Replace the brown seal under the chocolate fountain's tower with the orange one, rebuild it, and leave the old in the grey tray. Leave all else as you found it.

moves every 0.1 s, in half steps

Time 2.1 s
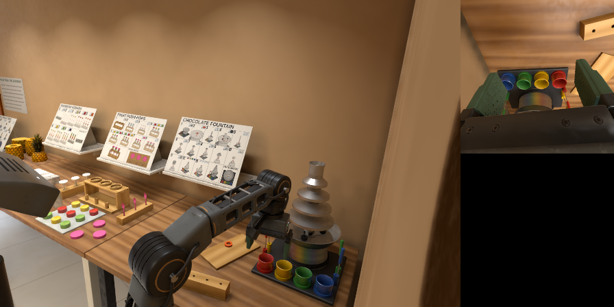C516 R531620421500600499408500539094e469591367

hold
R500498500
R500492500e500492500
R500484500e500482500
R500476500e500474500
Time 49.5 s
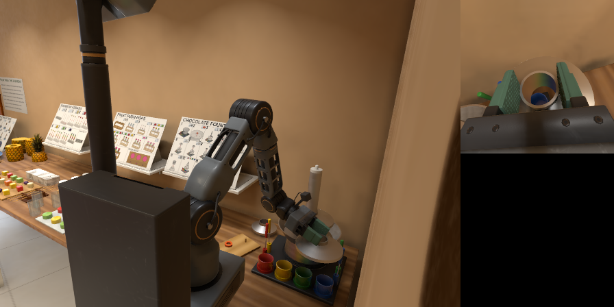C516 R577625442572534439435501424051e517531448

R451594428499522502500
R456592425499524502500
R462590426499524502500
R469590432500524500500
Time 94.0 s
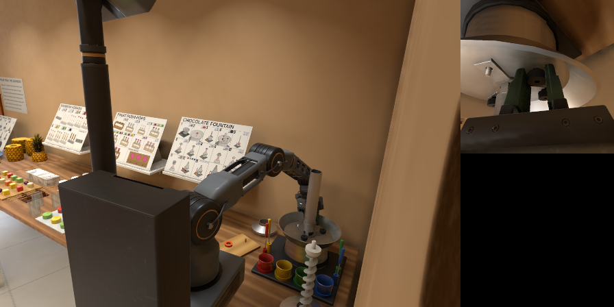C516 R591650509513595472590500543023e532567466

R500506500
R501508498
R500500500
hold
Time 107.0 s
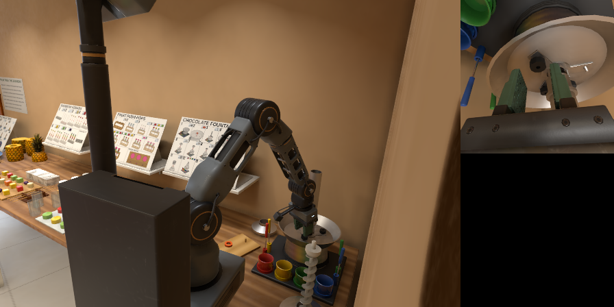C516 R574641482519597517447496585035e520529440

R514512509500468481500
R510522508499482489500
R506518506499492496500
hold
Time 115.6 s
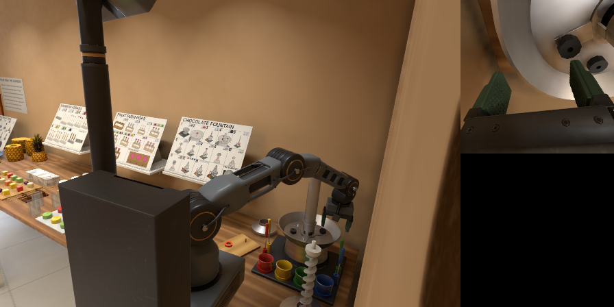C516 R610646499498599512404494528082e544567451

R501506485
R503514473
R502516477
R503514492
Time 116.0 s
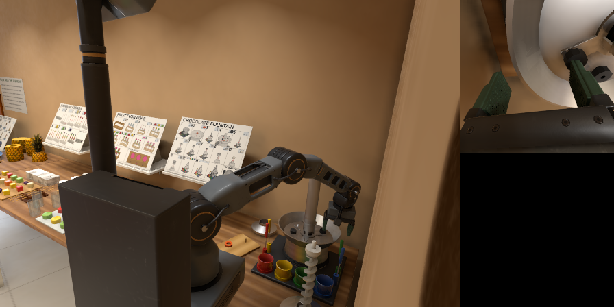C516 R610648496498599512404494529082e544566450

R507512509
R513512517
R503512527
R486512527
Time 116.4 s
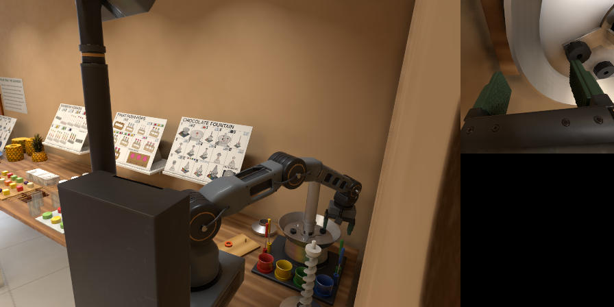C516 R611648498497599512404493528082e545570451

R473512516
R469512498
R479512482
R493512472
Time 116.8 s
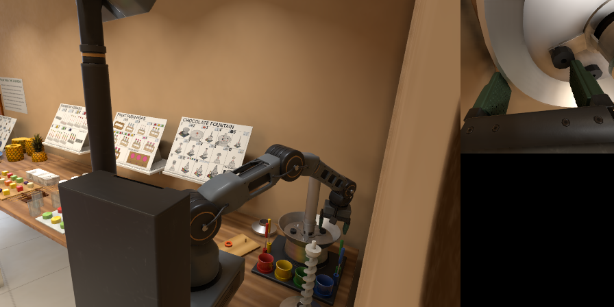C516 R607648498498599513404494528082e543564451

R513512475
R527512484
R528512503
R523512519497500497500
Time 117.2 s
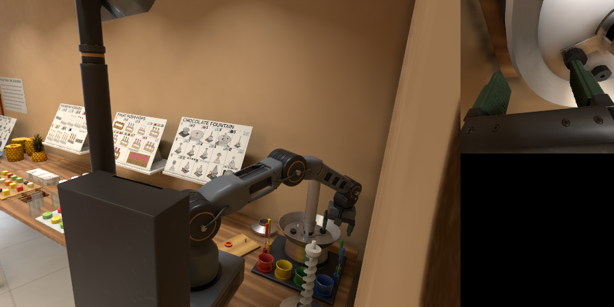C516 R611648496496599512404493529082e545567450

R505510527
R487510525
R474510514
R469512498501500498500
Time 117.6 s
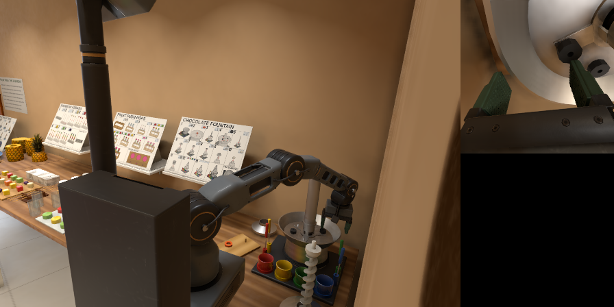C516 R609648500497599512404494529082e544568452

R479512480
R496512469
R515512474
R526512486
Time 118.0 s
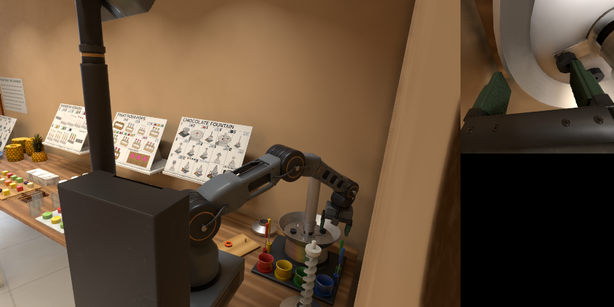C516 R608648495497599512405493529083e544564450

R528512505
R521510520
R505510529
R486510527
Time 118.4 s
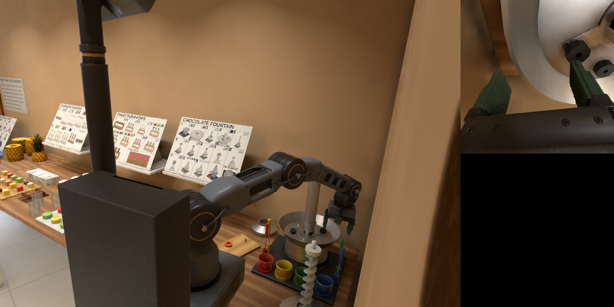C516 R611648499497599512404493529082e545570451

R475510512
R470510494
R480512478
R496512469
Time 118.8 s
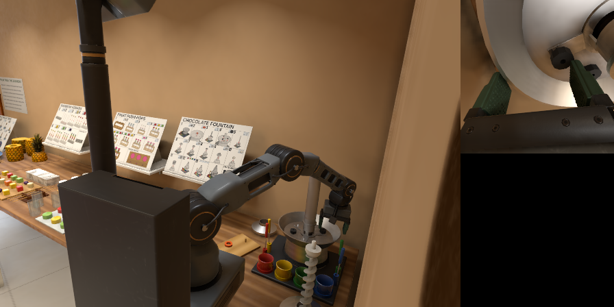C516 R607647498497599512405494529082e543564451

R515512476
R528512486
R528510505
R521510520
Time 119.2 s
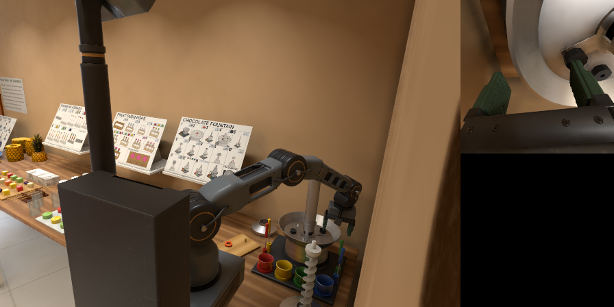C516 R611647496496599512405493529082e545567450

R503510528
R486510527
R475510512
R470510496
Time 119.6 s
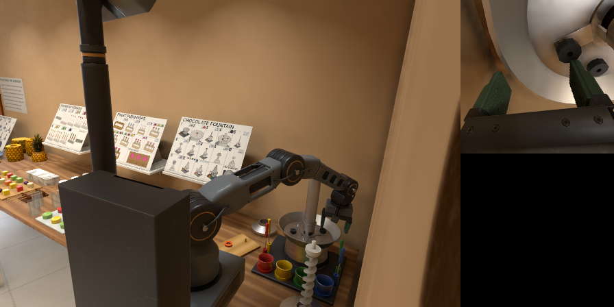C516 R609647500497599512404494529081e544568452

R480510478
R496512469
R517512474
R528512486
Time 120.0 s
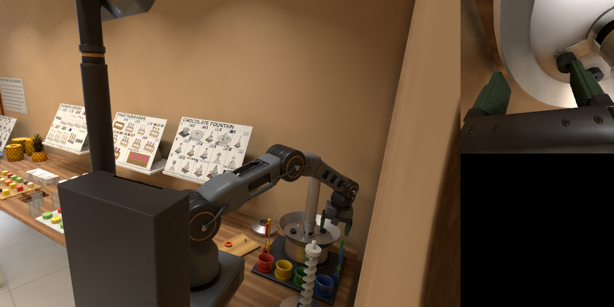C516 R608647496497599512405493529083e544564450

R528510505
R520510522
R503510528
R486510527
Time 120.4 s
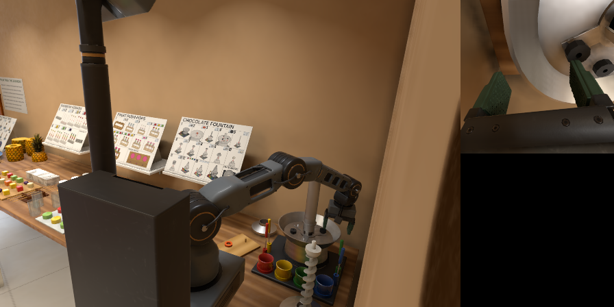C516 R611647499497599512404493529082e545570451

R475510512
R470512496
R480512478
R496512469
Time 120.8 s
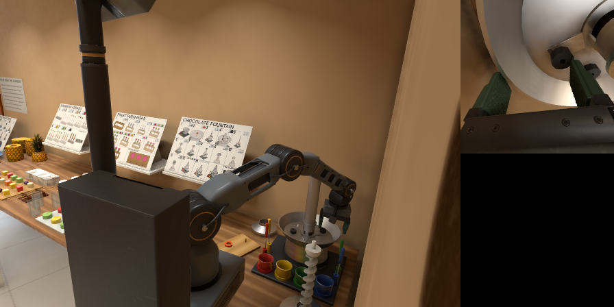C516 R607647498497599512405494529082e543564451

R515512474
R528512486
R528512505
R521512520
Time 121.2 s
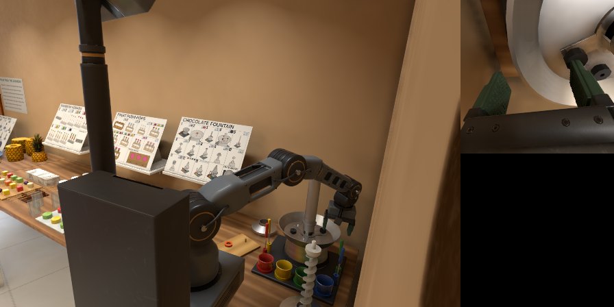C516 R611647496496599512405493529082e545567450

R503512528
R489512526
R479512512
R476512496
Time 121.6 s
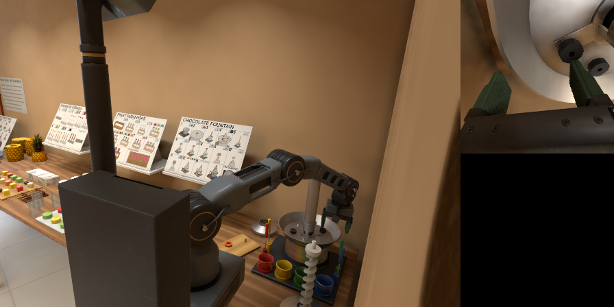C516 R609647499497599512404494529082e544568451

R482514490
hold
hold
hold
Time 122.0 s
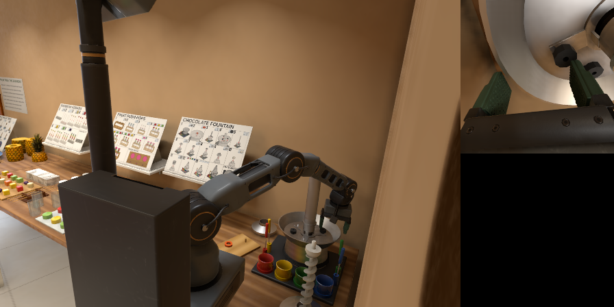C516 R608647499497599512405494529082e543565451

R496512486
R498512476
R510514476
R524514487
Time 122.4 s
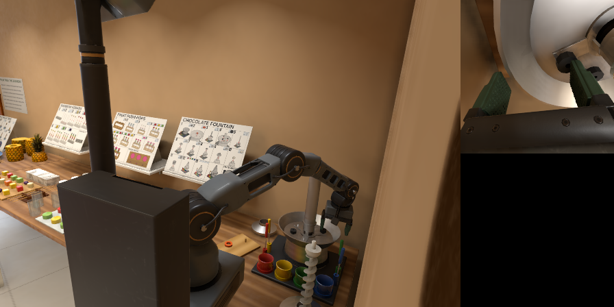C516 R608647495497599512405493529083e544564450

R528512505
R523512521
R505512529
R485512526
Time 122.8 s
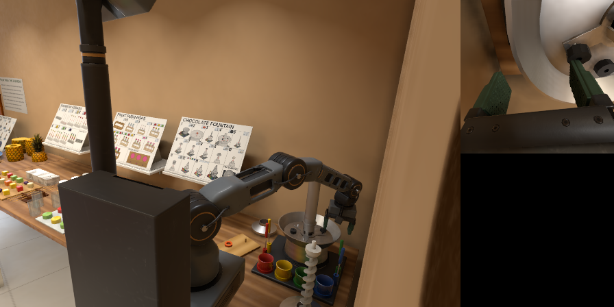C516 R611647499497599512404493529081e545570451

R472510514
R470510496
R483502481
R498494480
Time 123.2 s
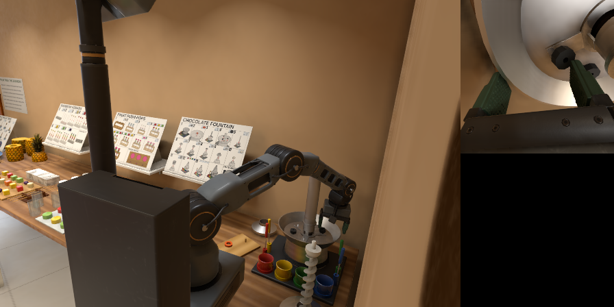C516 R607647498497599512405494529082e543564451

R515488499
R519484517
R513492517
hold
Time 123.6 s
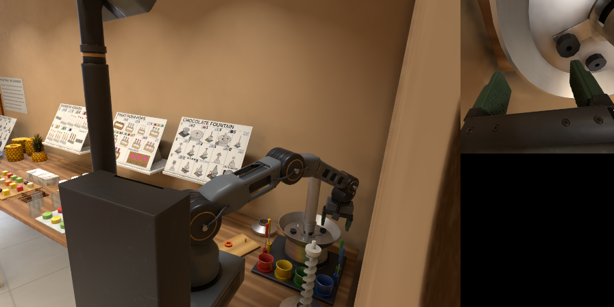C516 R610645500498599511404494529082e544567451

R500500500
R500498500
hold
hold
R494486498497486501460
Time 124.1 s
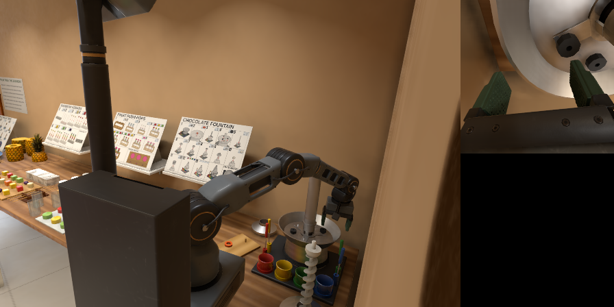C516 R610645500498599512404494529082e544567451

R489472494497472503460
R484468492499456504460
R481474487500446506460
R481480487502440505500
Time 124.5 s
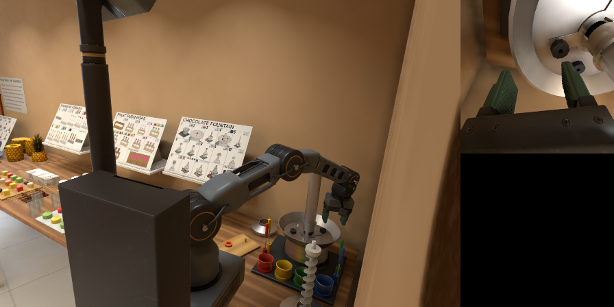C516 R607639498492599509400492500058e543563451

R483488488505438504500
R484494490507438505500
R484498492509440503500
R480502497513440505500
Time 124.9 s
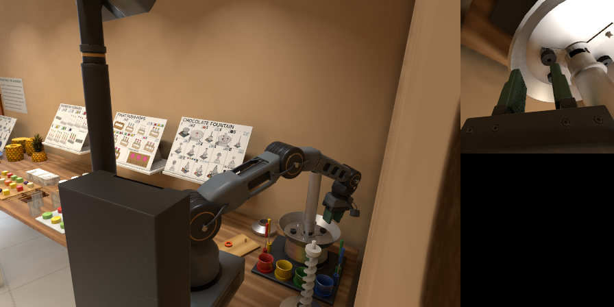C516 R603637496485598509411490455036e542561450

R478506501515442505500
R480510502520444505500
R484516499521446505500
R485524499518460504500
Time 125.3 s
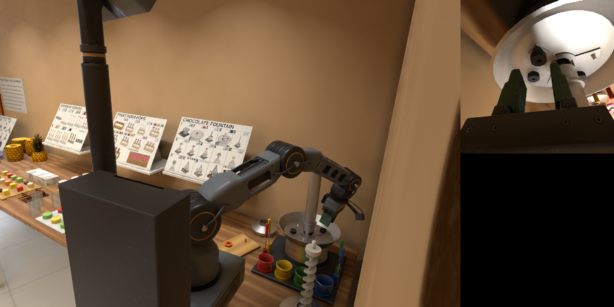C516 R599639496476596514438496422036e543561449

R489532502512478502500
R493524502
R498508499
R500498500500500500500
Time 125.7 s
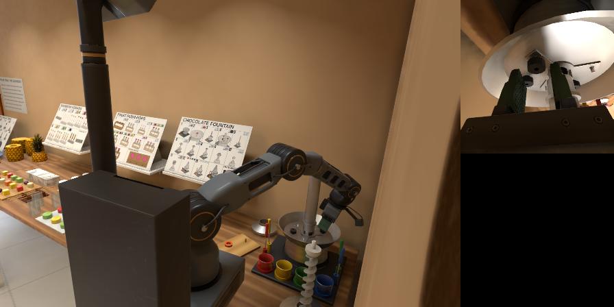C516 R597644496474595517446500416036e544562449

hold
R500502500
R500510500
R498520499
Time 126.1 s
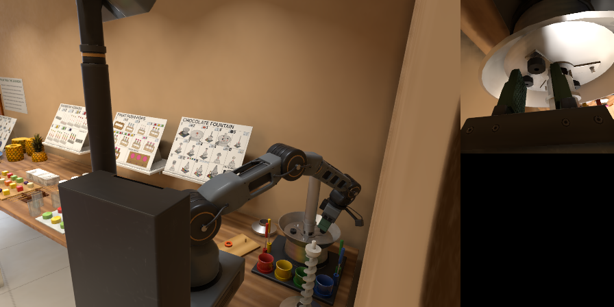C516 R597644496474595517446500416036e544563449

R497524501
R497522501
R500512500
R500504500
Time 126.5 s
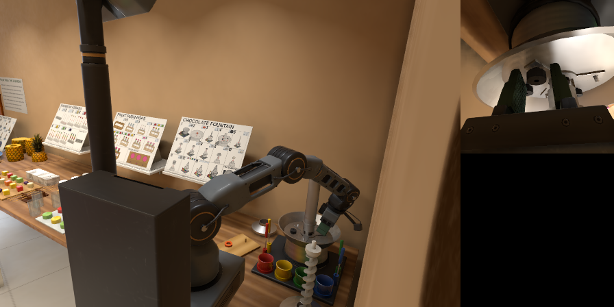C516 R597649496474595517446500416036e544565449

hold
R500500500500500500482
hold
hold
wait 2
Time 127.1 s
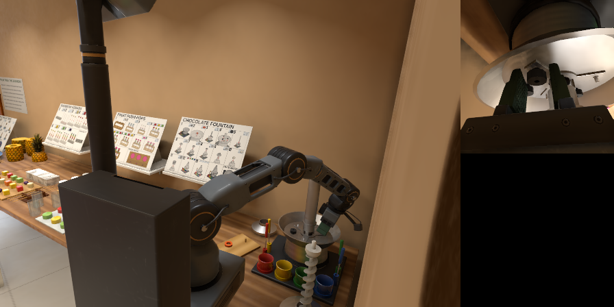C516 R597649496474595517446500416029e544565449

hold
hold
hold
R500500500500498500500
R500500500500492500490
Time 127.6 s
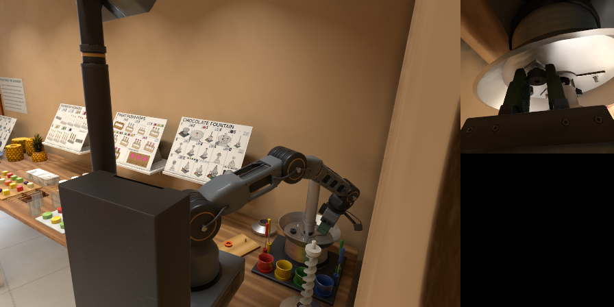C516 R597649496474595516447500415025e544565449

R500500500500484500500
R500500500500480500500
R500500500500482500500
R498500499500490500500
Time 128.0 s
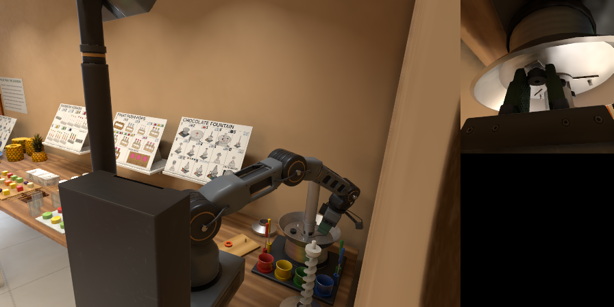C516 R597649496472595513458500409025e545567450

hold
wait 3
R500498500
R500494500
R500494500
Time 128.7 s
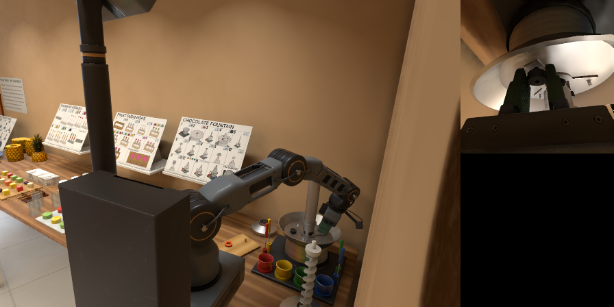C516 R597648496472595513458500409025e545567450

R500496500
hold
hold
R499488496500508500500
R497480490500520500500
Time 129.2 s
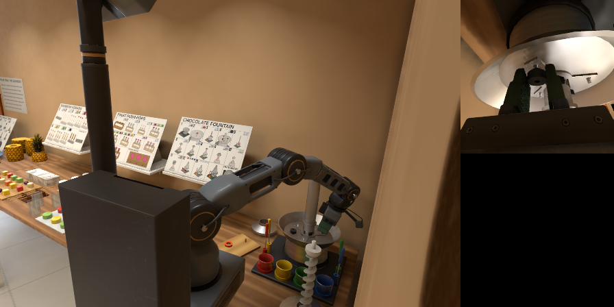C516 R597647496472595513458500409025e544565450

R496482482500538500500
R494490475500552500500
R493496472500560500500
R490498473500562500500
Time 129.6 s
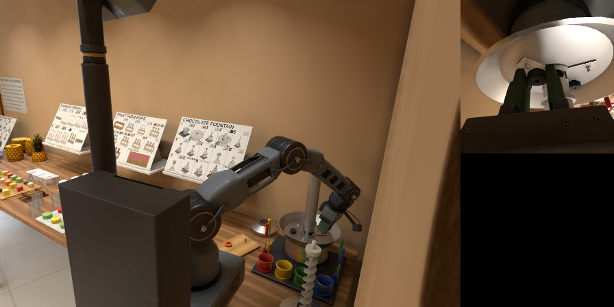C516 R596644491479595522428500431025e542555445

R488502475500562500500
R485504476500560500500
R483508477500560500500
R482512479500556500500
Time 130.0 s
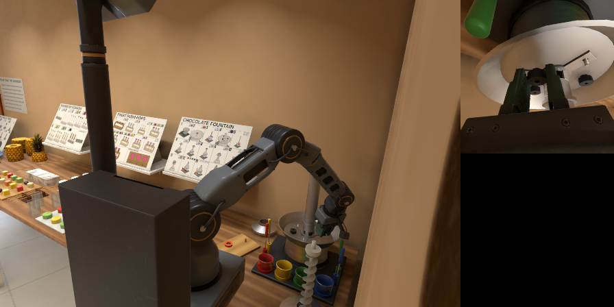C516 R593645486491595530405500470025e538546441

R486520485499542502500
R493526491499524502500
R497522497500510500500
hold
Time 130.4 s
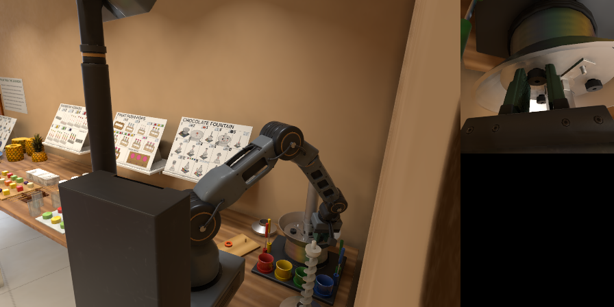C516 R591650484497595531400500491025e537544440

hold
hold
hold
R500504500
R500508500
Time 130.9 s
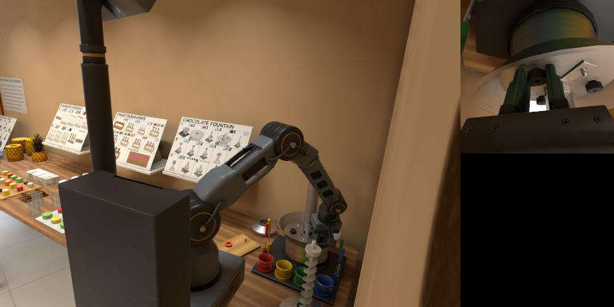C516 R590650484497595531400500490025e537545440

hold
R500500500
hold
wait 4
R502500501500500500511
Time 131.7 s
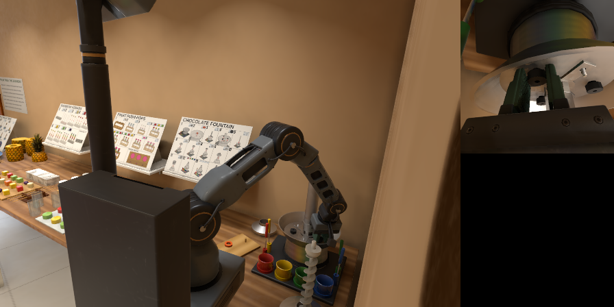C516 R590650484497595531400500490025e537545440

hold
hold
hold
hold
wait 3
